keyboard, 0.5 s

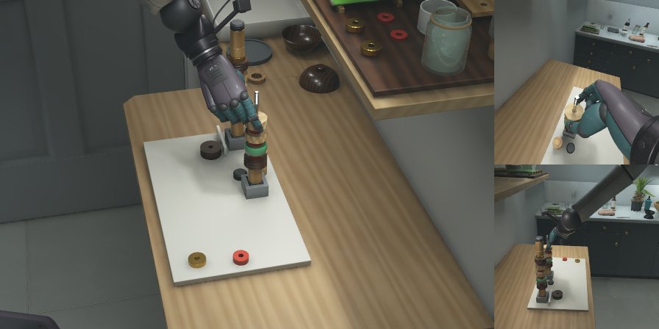R 22 872 1247, 48 87 10, 21 0 -98, 23, tips 14 19 124, 15 71 125, 6 45 63, -10 43 56, -22 42 51. Base. Camera 1061, 0 62 79, 100 -1 0

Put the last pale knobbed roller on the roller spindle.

> z6 thumb -1 -21 3 index -2 20 4
